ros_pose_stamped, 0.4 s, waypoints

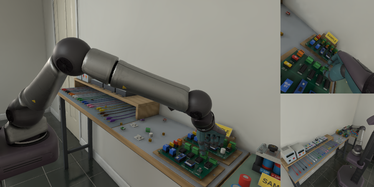R 515 -479 44, 7 -2 -100, 100 3 7, 0, tips 15 37 124, 16 59 125, 7 45 63, -10 43 56, -22 42 51. Base. Camera -24 -720 375, 65 72 -24, 75 -66 6
pose: {position: {x: 0.5152, y: -0.4792, z: 0.0441}, orientation: {x: 0.697, y: 0.716, z: 0.017, w: 0.033}}
gripper: {position: 0.0000}
thumb: {thumb_x: 0.0150, thumb_y: 0.0374, thumb_z: 0.1239}
index: {index_x: 0.0159, index_y: 0.0588, index_z: 0.1254}
middle: {middle_x: 0.0067, middle_y: 0.0447, middle_z: 0.0631}
ring: {ring_x: -0.0103, ring_y: 0.0431, ring_z: 0.0561}
little: {little_x: -0.0220, little_y: 0.0416, little_z: 0.0510}
base: {forward: 0.0000, left: 0.0000, turn_left: 0.000}

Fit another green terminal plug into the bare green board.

pose: {position: {x: 0.5140, y: -0.4792, z: 0.0351}, orientation: {x: 0.697, y: 0.717, z: 0.016, w: 0.030}}
thumb: {thumb_x: 0.0178, thumb_y: 0.0641, thumb_z: 0.1121}
index: {index_x: 0.0211, index_y: 0.0320, index_z: 0.1129}
middle: {middle_x: 0.0067, middle_y: 0.0446, middle_z: 0.0630}
ring: {ring_x: -0.0105, ring_y: 0.0434, ring_z: 0.0560}
little: {little_x: -0.0213, little_y: 0.0407, little_z: 0.0516}
